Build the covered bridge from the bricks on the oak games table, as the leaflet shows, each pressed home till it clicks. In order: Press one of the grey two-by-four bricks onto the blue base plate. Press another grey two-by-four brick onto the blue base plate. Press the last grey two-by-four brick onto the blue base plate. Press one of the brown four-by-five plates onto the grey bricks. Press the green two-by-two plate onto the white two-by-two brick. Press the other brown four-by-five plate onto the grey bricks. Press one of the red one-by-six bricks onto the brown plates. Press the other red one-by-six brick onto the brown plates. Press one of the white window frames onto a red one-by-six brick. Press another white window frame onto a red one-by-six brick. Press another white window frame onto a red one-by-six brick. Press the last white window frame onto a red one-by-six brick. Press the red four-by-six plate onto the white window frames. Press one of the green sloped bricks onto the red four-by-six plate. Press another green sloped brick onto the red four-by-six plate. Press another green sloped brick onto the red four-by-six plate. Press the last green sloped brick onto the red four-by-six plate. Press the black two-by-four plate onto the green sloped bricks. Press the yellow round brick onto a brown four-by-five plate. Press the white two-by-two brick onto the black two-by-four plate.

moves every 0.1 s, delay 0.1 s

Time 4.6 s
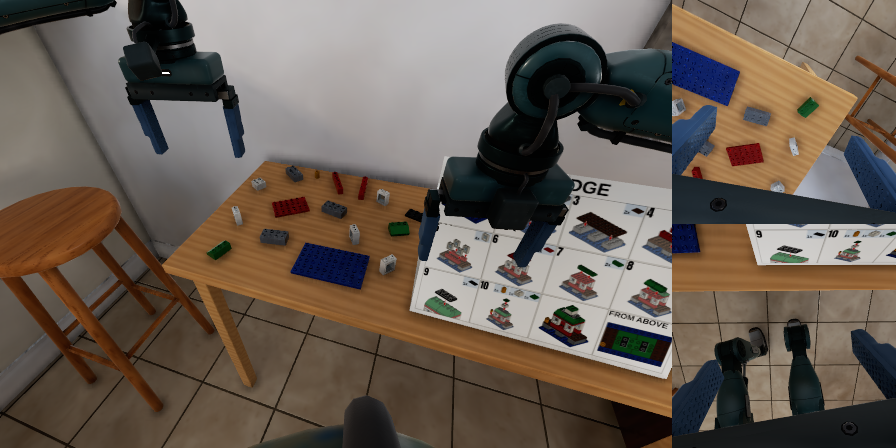C541 R544577316501600500600499492110e611531284 L449558353500600501400500508110e401514296 E505541

hold
E490500
E465500
E433500
E407500
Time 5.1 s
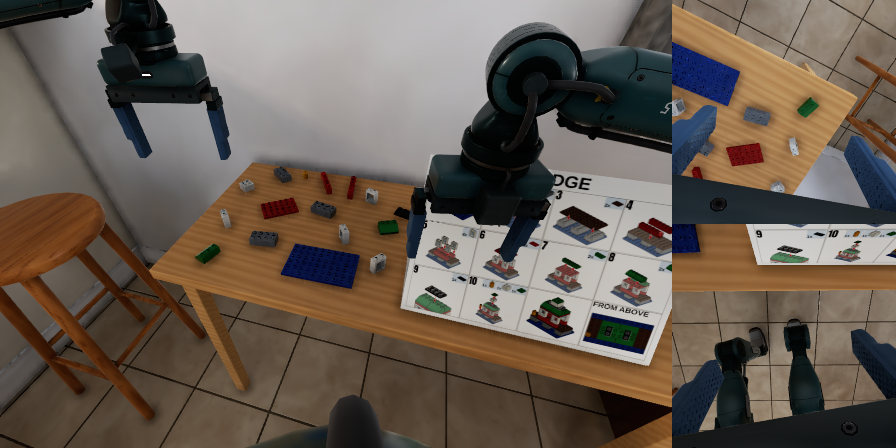C541 R538577319501600500600499499110e607531292 L441558349500600501400500501110e397514289 E501541

E401500
E417500
E448500
hold
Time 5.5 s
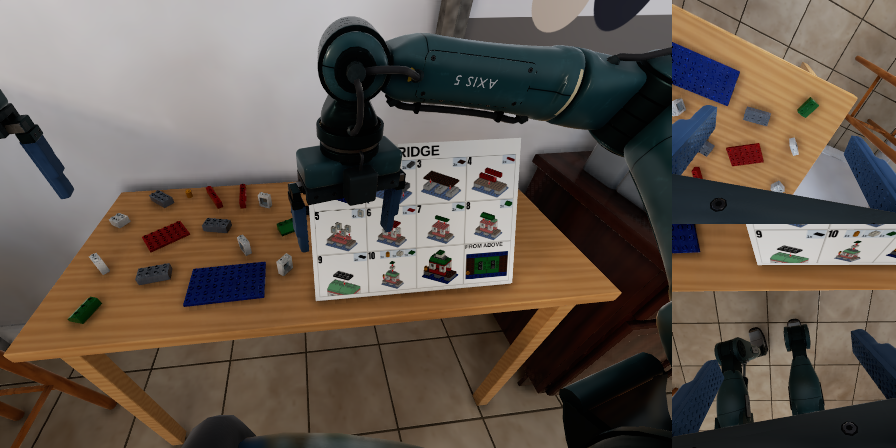C541 R501577326501600500593499536110e575531327 L400558318500600501407500464110e382514246 E479541

hold
hold
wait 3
E504501
E523505
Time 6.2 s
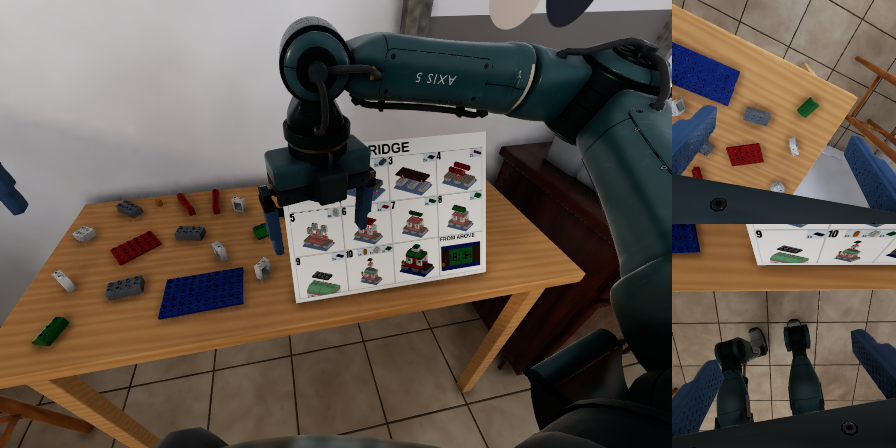C541 R496577326501600500591499541110e570531331 L395558313500600501409500459110e381514239 E476541

E555511
E589518
E617524
E628526
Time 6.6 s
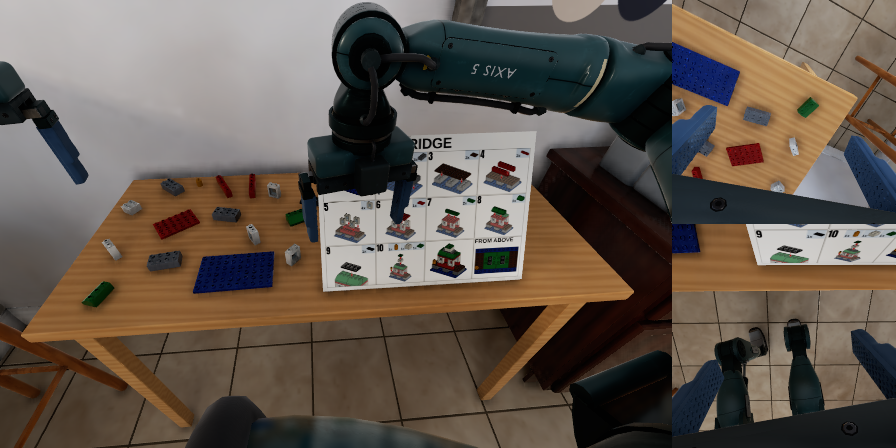C543 R513576326501600500597499525110e586530318 L411557330500600501403500475110e385514260 E486543

E623525
E600520
E565513
hold
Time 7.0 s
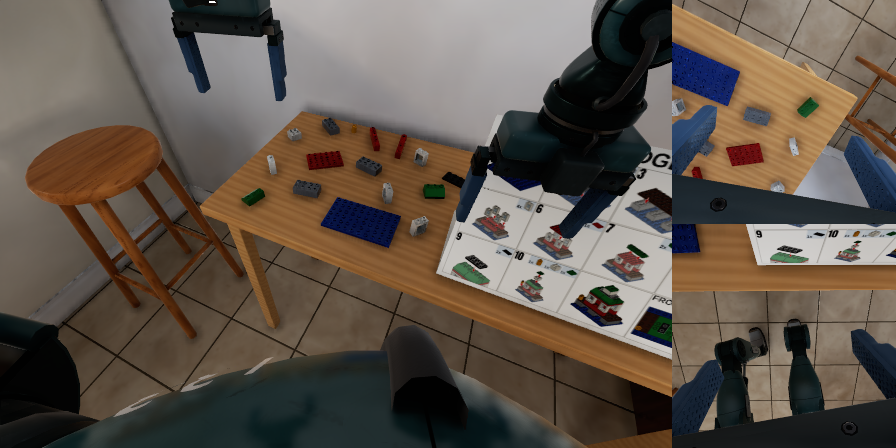C549 R559574308501600499597499474110e619528265 L472555362500600501403500526110e415511314 E515549

hold
hold
hold
hold
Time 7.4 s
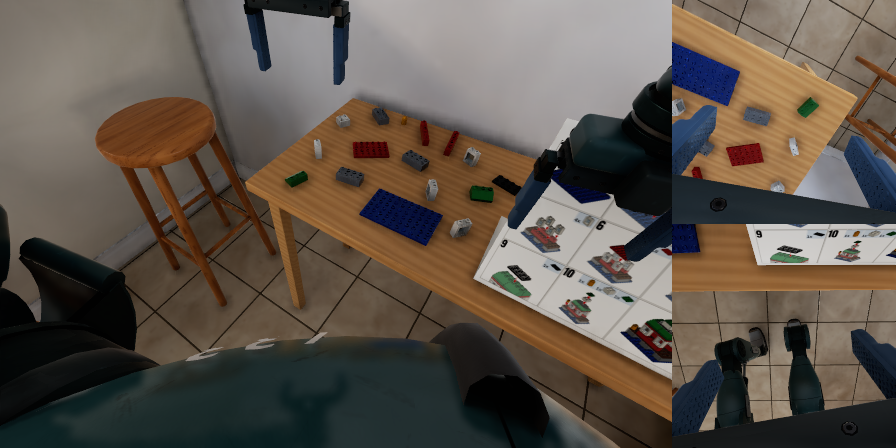C550 R567573301501600499593499463110e622527252 L487555364500600500407500536110e425511323 E522550

hold
R496490514 L499516498500487500460
R492480529 L497533496500474500460
R489471543 L496545495500466500460
R488467548 L496546495500464500460
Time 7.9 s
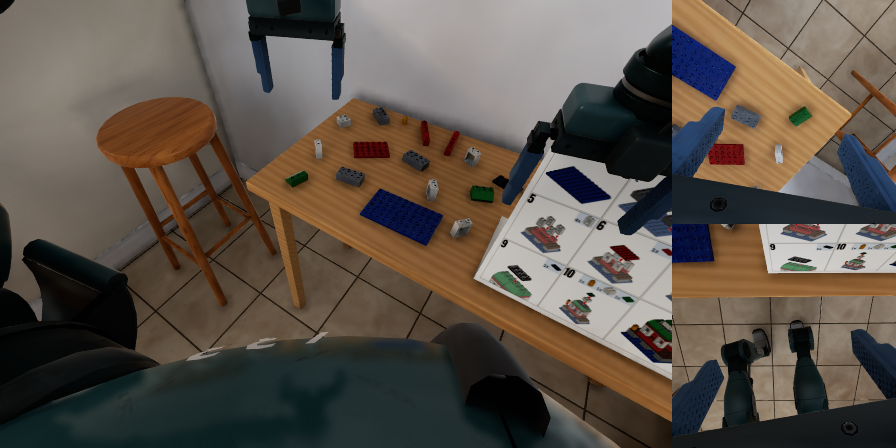C550 R565568309501600499593499463110e619525256 L487563363500600501401500513093e423513323 E522550

R487465550 L497547493500462500460e492512501
R487466550501500500500 L496548493500461500460e494511501
R489471543e464476522 L495549494500461500467e496513502
R492478532e470478514 L496548494500461500500e497514503
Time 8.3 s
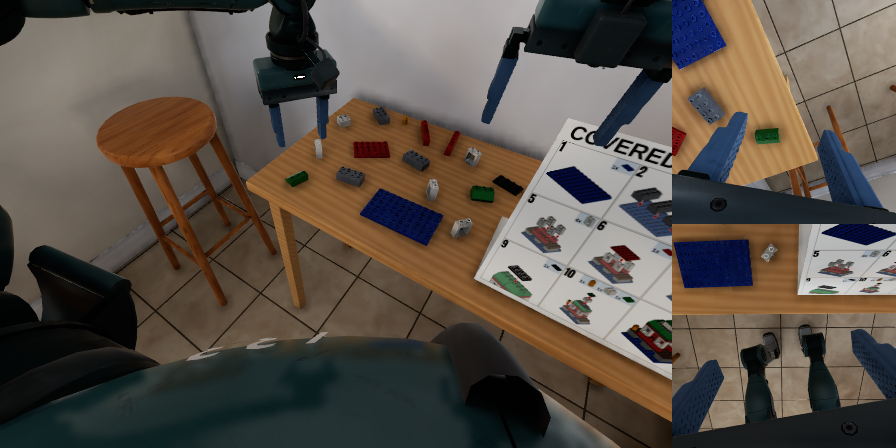C550 R560554330500600499593499463110e605518270 L485583361500600501409500459057e420518324 E522550

R496487517501500500500e483487507 L496547493500462500500e499514503
L497546493500463500500
L497542495500466500500
L497535496500472500500
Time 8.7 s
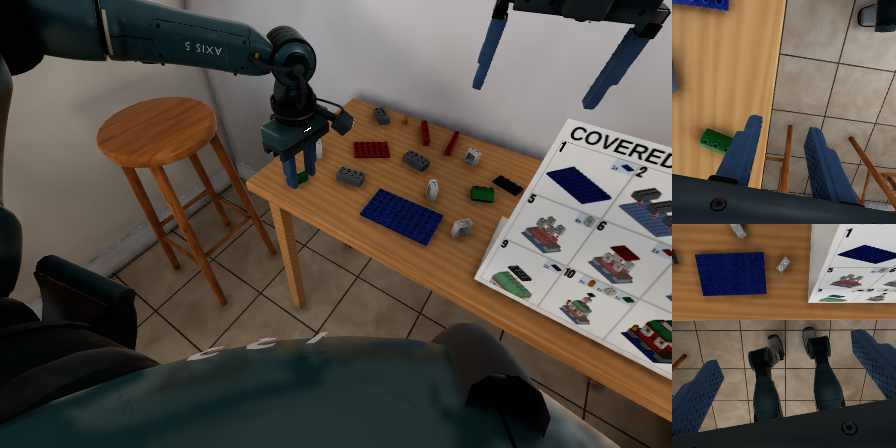C550 R558549336500600499593499463110e596512274 L484603358500600500443500418038e420525326 E522550

L498521497500483500500
hold
R500500500
hold
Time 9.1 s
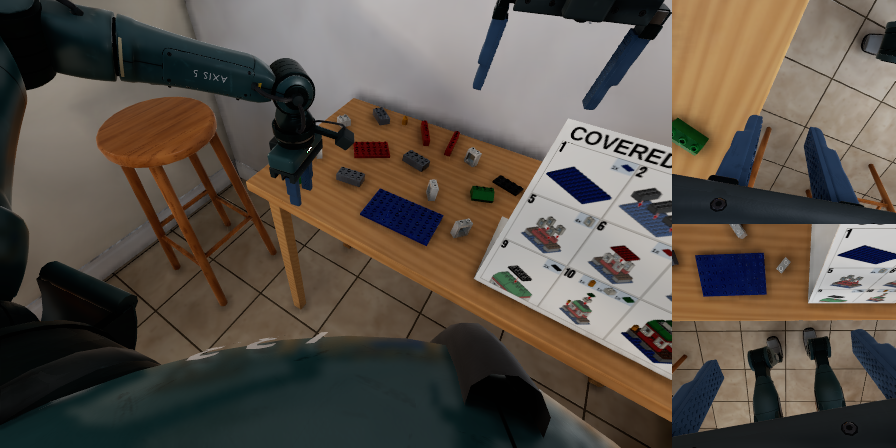C550 R559549336500600500593500463110e596512274 L483611357500600500461500408038e420528327 E522550

B501500499
B506503492
B516509479
B529516463
L500501502500500500500 B540521450
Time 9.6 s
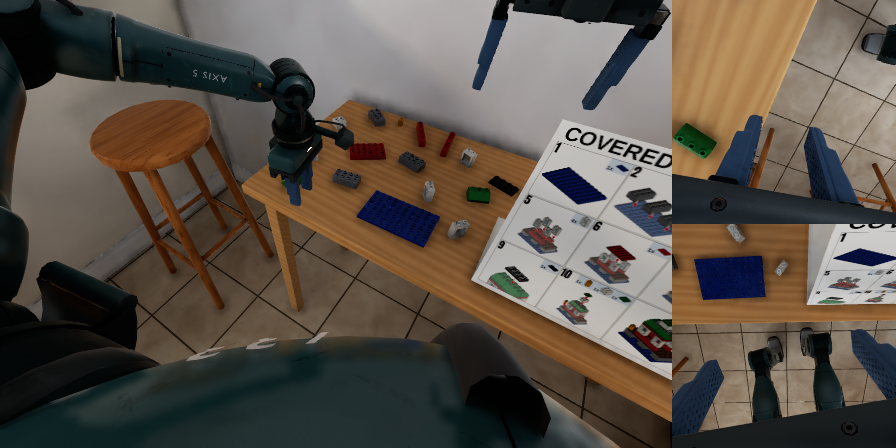C550 R559549336500600500593500463110e596513275 L483610357500600500461500408038e420528327 E522550

B549525439
B554527432
B557528428
B556528429
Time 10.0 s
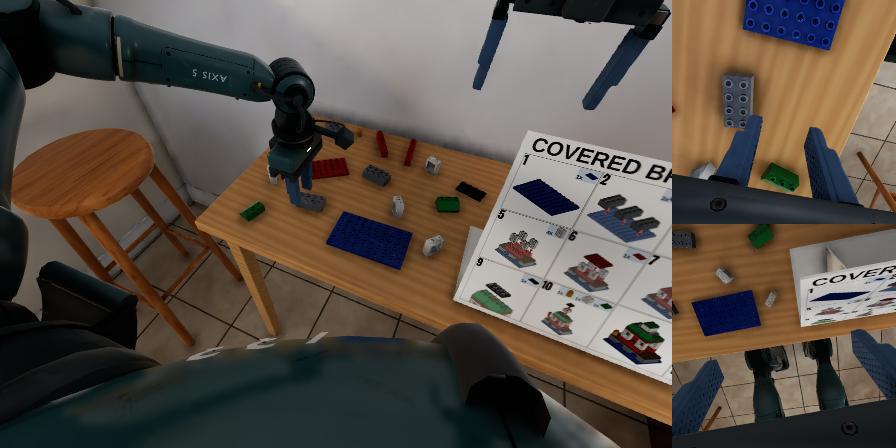C550 R559549336500600500593500463110e596513274 L483610357500600500461500408038e420528327 E522550

B553527432
B548524439
B540520449
B528515464
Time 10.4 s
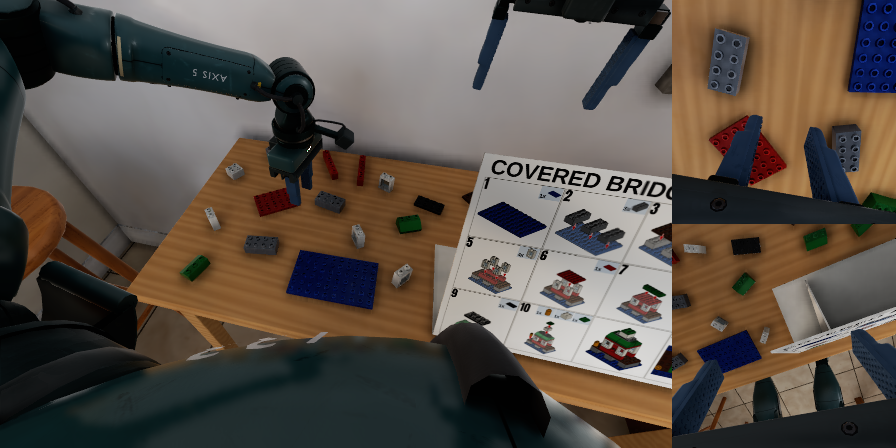C550 R559549336500600500593500463110e596512274 L483611357500600500461500408038e421528326 E522550

B516509478
hold
hold
hold
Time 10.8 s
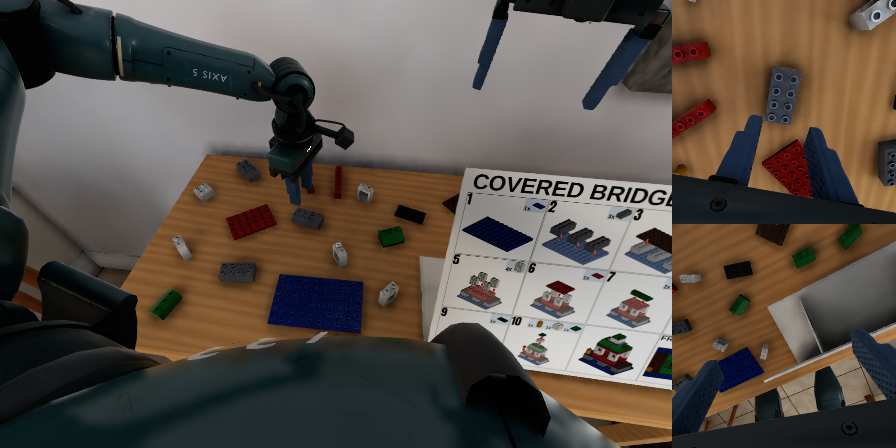C550 R559549336500600500593500463110e596512274 L483611357500600500461500408038e420528326 E522550

hold
R500501501
hold
hold
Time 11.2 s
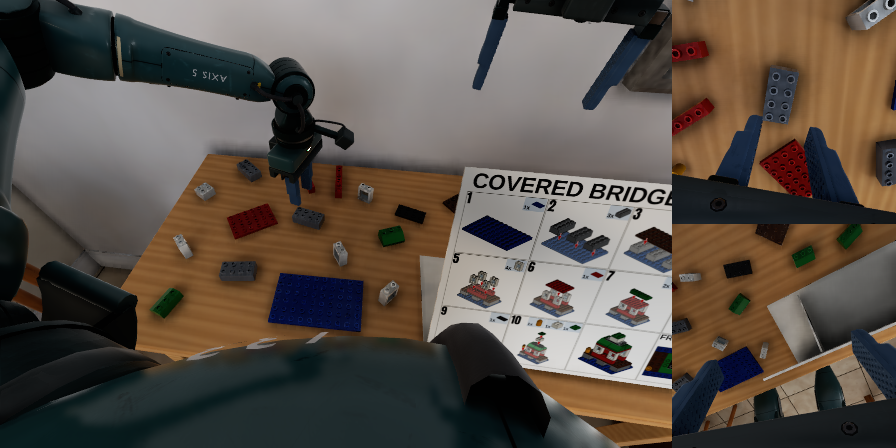C550 R559549336500600500593500463110e596513274 L483611357500600500461500408038e420528326 E522550

L503511501500498500500
L505522502500496500500
L505524502
L504517501500498500500
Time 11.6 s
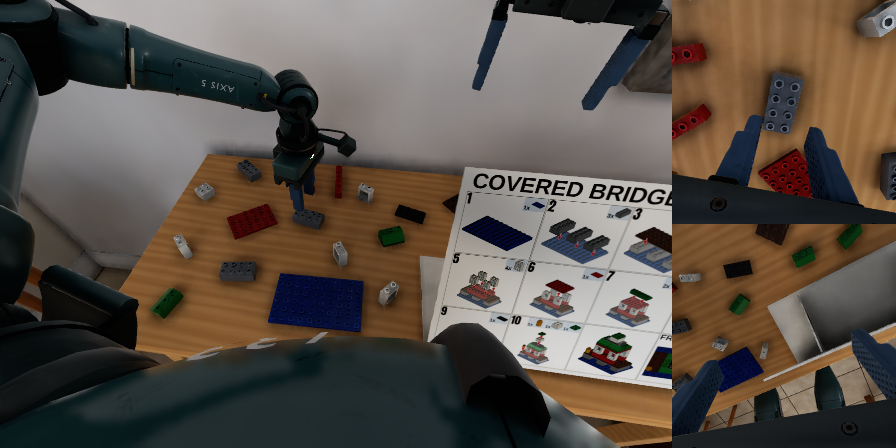C550 R559549336500600500593500463110e596513274 L484616358500600500464500407038e422530328 E522550

L502509500
hold
hold
hold
L500508501
